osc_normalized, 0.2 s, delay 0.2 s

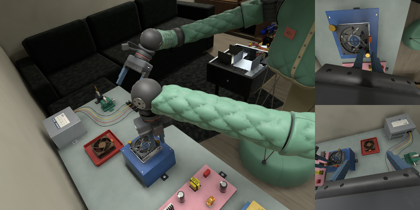R 950 -52 227, 71 28 -64, 37 -93 0, 108. L 920 188 134, 0 0 -100, -100 -7 0, 22. Camera 991 620 670, -16 -74 -65, -93 34 -15

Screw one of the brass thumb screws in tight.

[0.000, 0.000, 0.000, 0.000, 0.000, 0.000, -0.97, 0.002, 0.000, -0.001, -0.003, 0.000, 0.644, 0.60]
